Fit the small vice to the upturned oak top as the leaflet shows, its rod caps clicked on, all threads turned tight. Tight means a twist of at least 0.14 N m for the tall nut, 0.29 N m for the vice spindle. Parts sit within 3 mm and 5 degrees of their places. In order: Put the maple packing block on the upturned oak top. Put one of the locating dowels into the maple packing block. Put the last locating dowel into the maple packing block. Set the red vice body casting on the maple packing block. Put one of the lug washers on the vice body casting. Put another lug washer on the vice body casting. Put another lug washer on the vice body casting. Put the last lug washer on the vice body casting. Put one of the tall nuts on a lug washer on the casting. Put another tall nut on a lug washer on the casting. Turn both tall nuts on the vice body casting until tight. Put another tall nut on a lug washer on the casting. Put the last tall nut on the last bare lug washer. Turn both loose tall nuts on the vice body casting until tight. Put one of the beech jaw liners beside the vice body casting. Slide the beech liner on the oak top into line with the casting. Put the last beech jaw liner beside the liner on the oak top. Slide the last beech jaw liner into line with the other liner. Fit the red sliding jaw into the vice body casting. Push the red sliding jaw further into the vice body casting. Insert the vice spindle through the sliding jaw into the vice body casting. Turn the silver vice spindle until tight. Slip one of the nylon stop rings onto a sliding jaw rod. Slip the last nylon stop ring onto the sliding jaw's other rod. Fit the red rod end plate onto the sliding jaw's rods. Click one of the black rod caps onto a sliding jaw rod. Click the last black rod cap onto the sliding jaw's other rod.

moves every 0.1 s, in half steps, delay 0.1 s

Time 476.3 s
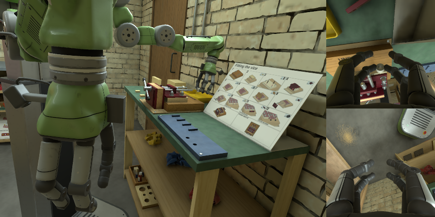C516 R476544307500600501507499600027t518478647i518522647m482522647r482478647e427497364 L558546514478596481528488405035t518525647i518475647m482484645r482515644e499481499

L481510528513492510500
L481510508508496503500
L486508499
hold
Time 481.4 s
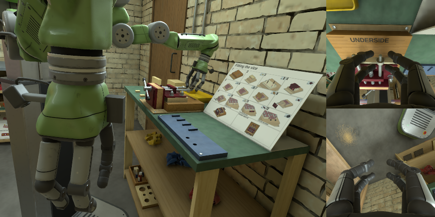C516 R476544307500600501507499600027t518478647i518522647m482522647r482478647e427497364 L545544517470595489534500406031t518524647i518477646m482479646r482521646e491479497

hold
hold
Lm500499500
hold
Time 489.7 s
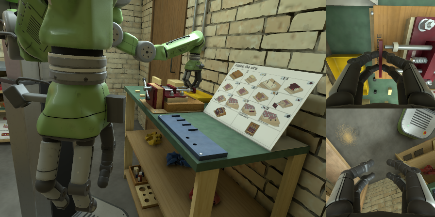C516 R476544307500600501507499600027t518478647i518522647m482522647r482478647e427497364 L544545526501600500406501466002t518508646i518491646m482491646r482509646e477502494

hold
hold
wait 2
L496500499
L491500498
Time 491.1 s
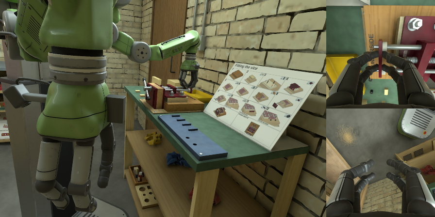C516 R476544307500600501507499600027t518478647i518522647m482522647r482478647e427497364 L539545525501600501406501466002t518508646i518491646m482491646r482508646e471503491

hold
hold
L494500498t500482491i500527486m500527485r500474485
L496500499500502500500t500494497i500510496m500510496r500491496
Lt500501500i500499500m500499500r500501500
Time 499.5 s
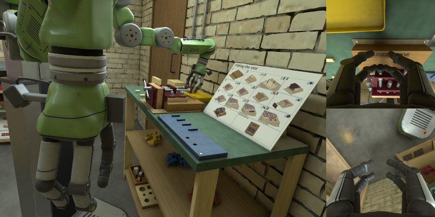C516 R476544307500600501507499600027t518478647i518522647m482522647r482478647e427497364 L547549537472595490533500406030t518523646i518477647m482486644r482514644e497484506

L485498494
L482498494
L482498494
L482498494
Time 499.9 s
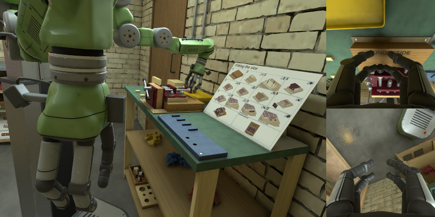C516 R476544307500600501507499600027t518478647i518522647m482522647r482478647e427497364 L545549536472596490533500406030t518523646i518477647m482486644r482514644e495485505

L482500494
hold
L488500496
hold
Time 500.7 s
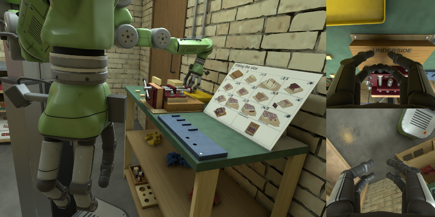C516 R476544307500600500507500600027t518478647i518522647m482522647r482478647e427497364 L543549535472596490533500406030t518523646i518477647m482486644r482514644e493485504

L506498502
L506498502
hold
hold
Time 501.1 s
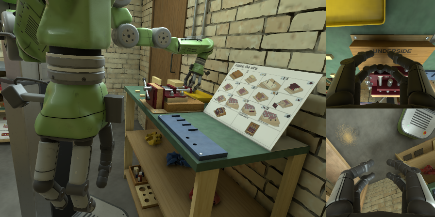C516 R475544307500600501507499600027t518478647i518522647m482522647r482478647e427497364 L544549535472595490533500406030t518523646i518477647m482486644r482514644e494485505

L503498502
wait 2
Lm500507498r500494498
Lm500501500r500499500
Li500499500m500499500r500501500
Lt500499500
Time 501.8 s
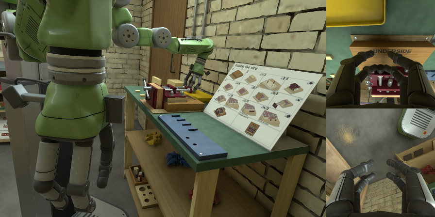C516 R475544307500600501507499600027t518478647i518522647m482522647r482478647e427497364 L544549536472595490533500406030t518523646i518477647m482485645r482515645e494485505

Lm500501499
L500494500
L497478500r500498499
L496460502501500498500
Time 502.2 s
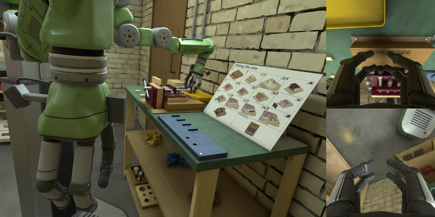C516 R476544307500600501507500600027t518478647i518522647m482522647r482478647e427497364 L545549536472595490533500406030t518522646i518476647m482484644r482516645e495484505

Re501498498 L492454511506498492500e484492495
L486460525513496482500m500496501r500504501
L477478550522492467500m500494502r500507502
L471496573531490451500t500501500m500493502r500507502
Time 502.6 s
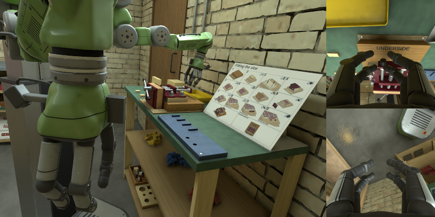C516 R476544307500600501507499600027t518478647i518522647m482522647r482478647e427497364 L544540540482598496535503406030t518522646i518476647m482484644r482516644e486486503

L463512587537490443500m500495502r500505502
L462518589540490440500r500503501
L462524591541490435500i500501500
L465526594539492434500
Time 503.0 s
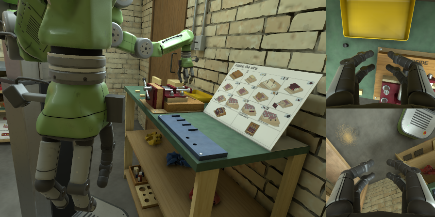C516 R475544307500600501507499600027t518478647i518522647m482522647r482478647e427497364 L539542556517597518544509411031t518523646i518476647m482478646r482522646e470500498

L465528594537492433500
L465530594536492432500
L466534592536492432500
L467536588533494435500
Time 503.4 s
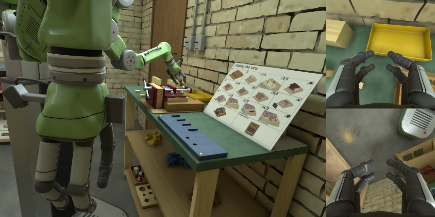C516 R476544307500600501507499600027t518478647i518522647m482522647r482478647e427497364 L533548579560567544554506416030t518523646i518477647m482478647r482522646e452517487

L471542573528494446500
L475544556520494460500
L484540535514496475500
L491534518507496488500
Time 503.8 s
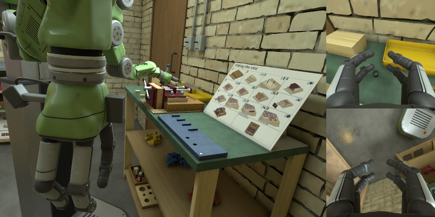C516 R476544307500600501507499600027t518478647i518522647m482522647r482478647e427497364 L529554592576537553557501418030t518523646i518477647m482478647r482522646e451523488

L495520506
hold
hold
L498498499
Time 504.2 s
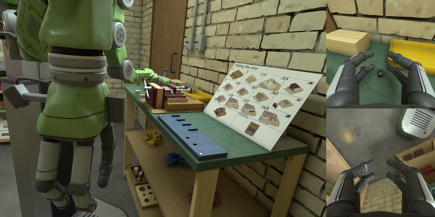C516 R476544307500600501507499600027t518478647i518522647m482522647r482478647e427497364 L528559594577531556559500419030t518523646i518477647m482478647r482522646e451524489

hold
hold
L497514500e502490504
L496530499501502498500
L496532499
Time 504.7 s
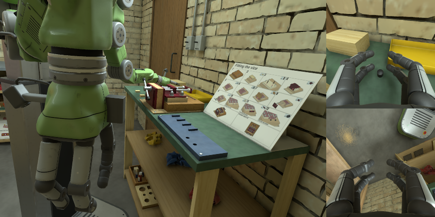C516 R476544307500600501507499600027t518478647i518522647m482522647r482478647e427496364 L528560594577531556558500419030t518523646i518477647m482478647r482522646e452523490

L496526499498500499500
L497512500
hold
hold
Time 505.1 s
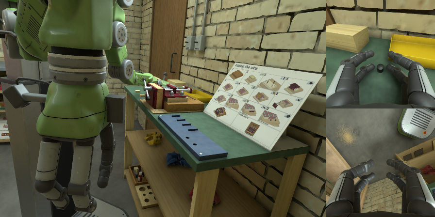C516 R476544307500600501507499600027t518478647i518522647m482522647r482478647e427496364 L528565594578531555558500419030t518523646i518477647m482478647r482522646e452524491

L498500499
Lm500508501r500493501
Lm500514496r500486496
Lm500514495
Lm500514495r500486495
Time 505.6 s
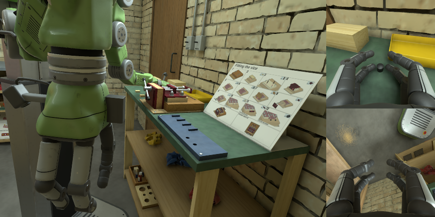C516 R476544307500600501507499600027t518478647i518522647m482522647r482478647e427496364 L528565594577531555558500419030t518523646i518477647m482485646r482515646e452524491

Lm500513494r500487494
Lm500513494
hold
hold
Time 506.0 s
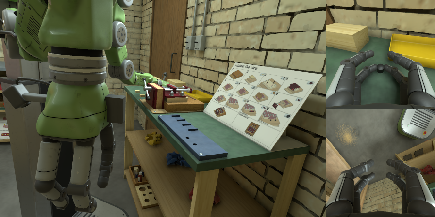C516 R476544307500600501507499600027t518478647i518522647m482522647r482478647e427496364 L528565594577531555558500419030t518523646i518477647m482487645r482515645e452524491

hold
Lm500512495
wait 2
L498482499
L502466494499500504500
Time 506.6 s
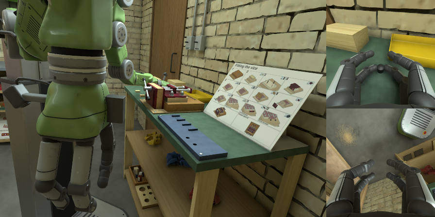C516 R476544307500600501507499600027t518478647i518522647m482522647r482478647e427496364 L528565594577531555558500419030t518523646i518477647m482487644r482515645e452524491

L511456476495502514500
L521454456488502526500
L532458434481504538500
L541464418476504549500
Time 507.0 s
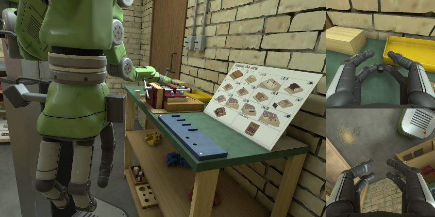C516 R476544307500600500507500600027t518478647i518522647m482522647r482478647e427496364 L531557587573544552557503418030t518523646i518477647m482487644r482515645e451519486

L544470411472504554500e518464506
L545474409471504556500
L547478410470504557500
L548480409468506556500
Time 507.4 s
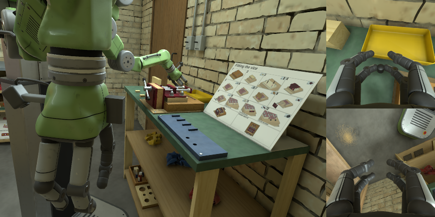C516 R476544307500600501507499600027t518478647i518522647m482522647r482478647e427496364 L540552568551577539552509415030t518523646i518477647m482487644r482515645e457511489

L548480409468508556500
L548482406467510555500
L549482404464510555500
L548484406465510554500
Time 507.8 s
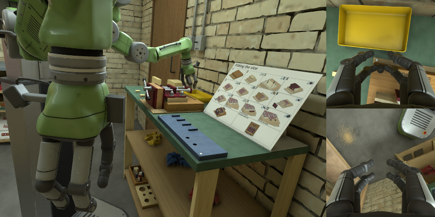C516 R476544307500600501507499600027t518478647i518522647m482522647r482478647e427496364 L548549550521595522546510412030t518523646i518477647m482487644r482515645e471502495

L541484411466510549500
L532490417467508545500
L519496427473506537500e586440515
L507502440478506529500e562466507
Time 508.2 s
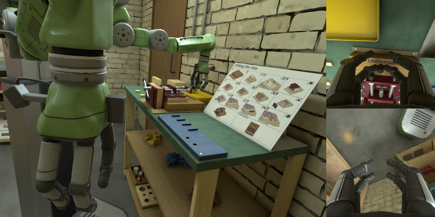C516 R476544307500600501507499600027t518478647i518522647m482522647r482478647e427496364 L556547529482598497537504407030t518523646i518477647m482487644r482515645e497483500

L493506460485504516500e529492502
Re501500498 L485508476492502507500e504510498
L487506490
hold
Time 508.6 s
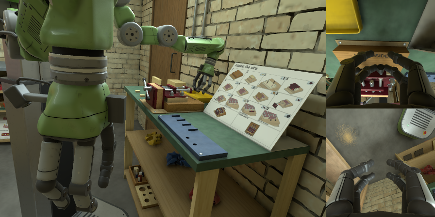C516 R476544307500600501507499600027t518478647i518522647m482522647r482478647e427496365 L555548522472595490535501406030t518523646i518477647m482487644r482515645e501482500

hold
hold
hold
hold
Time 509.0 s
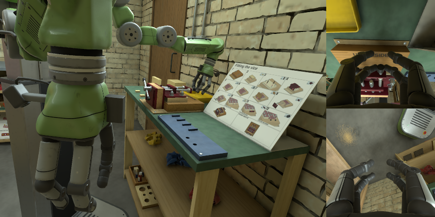C516 R476544307500600501507499600027t518478647i518522647m482522647r482478647e427496364 L554549522472595490535500406030t518523646i518477647m482487644r482515645e500483500

L488502496499494502500
L482504494499490502500
hold
L494500498
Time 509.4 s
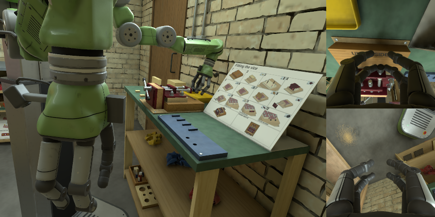C516 R476544307500600501507499600027t518478647i518522647m482522647r482478647e427496364 L553549521471595488538500408030t518523646i518477647m482487644r482515645e499483500

hold
hold
hold
hold
L497498500498500499500
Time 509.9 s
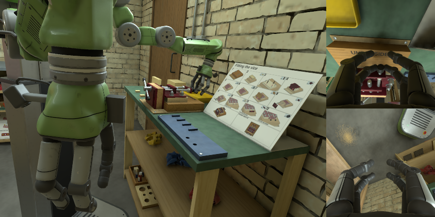C516 R476544307500600501507499600027t518478647i518522647m482522647r482478647e427496364 L553550521471595488539500408030t518523646i518477647m482487644r482515645e499483500

L491498498
L485498496
L482498494
L482498494
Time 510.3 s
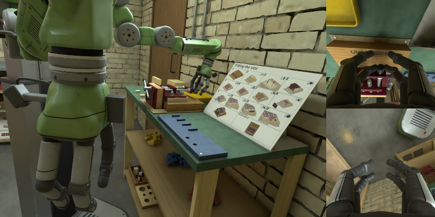C516 R476544307500600501507499600027t518478647i518522647m482522647r482478647e427496364 L551550521472595487539499408030t518523646i518477647m482487644r482515645e497483500

L483498492
L485498494
L485500494
hold
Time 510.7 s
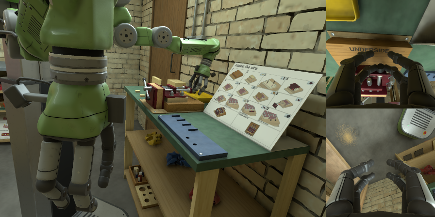C516 R476544307500600500507500600027t518478647i518522647m482522647r482478647e427496365 L549549520472595487539499408030t518523646i518477647m482487644r482514645e494484498

hold
hold
L492500497
L497500500
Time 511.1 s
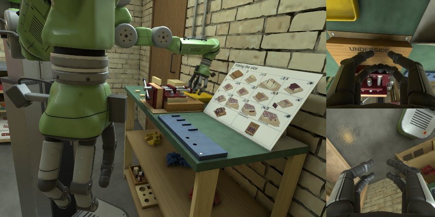C516 R476544307500600500507500600027t518478647i518522647m482522647r482478647e427496365 L549549520472595487539499408030t518523646i518477647m482487644r482514644e494484498

L502498501
L506498502
hold
L503498502500500500500
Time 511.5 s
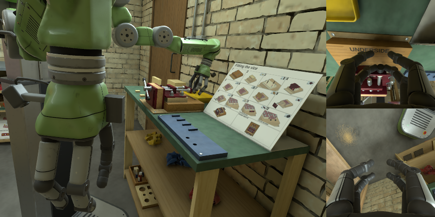C516 R475544307500600501507499600027t518478647i518522647m482522647r482478647e427496364 L550549520472595487539499408030t518523646i518477647m482487644r482515645e496483499

hold
L502498501
hold
hold
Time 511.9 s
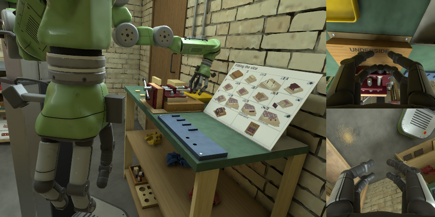C516 R475544307500600501507499600027t518478647i518522647m482522647r482478647e427496364 L550549520471595487539499408030t518523646i518477647m482487644r482515645e496483499

hold
Lm500506498r500493498
Lm500501500r500499500
Lt500501500i500499500m500499500r500501500
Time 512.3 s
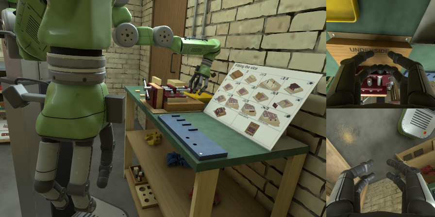C516 R476544307500600501507499600027t518478647i518522647m482522647r482478647e427496364 L550549520471595487539499408030t518523646i518477647m482487644r482515645e496483499

Lt500502500i500498500m500499500r500502500
Lt500503500i500497500m500498500
L500496500500502500500t500504500i500496500m500498500r500503500
L497480500t500509501i500491500m500485501r500512501
